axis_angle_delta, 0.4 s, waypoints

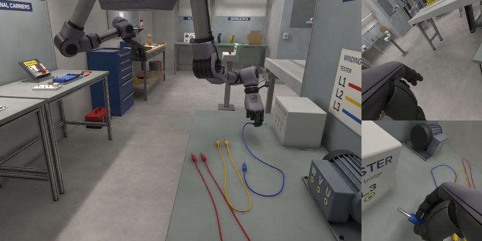R 332 -406 941, 21 1 -98, -81 -55 -18, 9, tips 15 36 124, 22 60 125, 5 60 125, -12 42 56, -28 39 51. L 347 330 1164, 0 0 -100, -100 0 0, 96, tips 15 12 123, 26 -105 124, 5 -106 125, -16 -106 122, -40 -102 103. Base. Camera -815 -721 1371, 79 51 -35, 54 -84 1

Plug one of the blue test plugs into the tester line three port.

right position: 2.9 -0.6 -2.3; rotation: 0.09 0.00 -1.00 6.2; gripper: 0.0; thumb: 0.6 3.6 -1.9; index: -0.2 -1.9 -0.8; middle: 0.0 -1.9 -1.0; ring: 0.0 0.0 0.0; little: 0.0 0.0 0.0
left position: 0.0 0.0 0.0; rotation: -0.63 0.77 -0.12 0.1
base: 0.0 0.0 0.0
